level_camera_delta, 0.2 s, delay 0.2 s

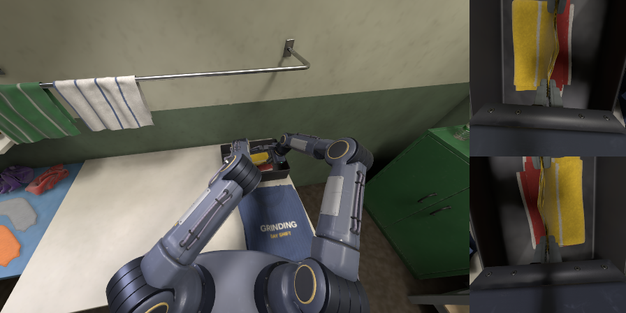R 199 739 607, -27 94 21, -16 -26 95, 4. L 67 738 586, 18 94 29, 16 26 -95, 4. Base. Head 0 49. Camera 1603, 0 75 66, 100 0 0

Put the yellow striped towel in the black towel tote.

R502500494500500500501 L501501494500501500501 B500500500 E501500
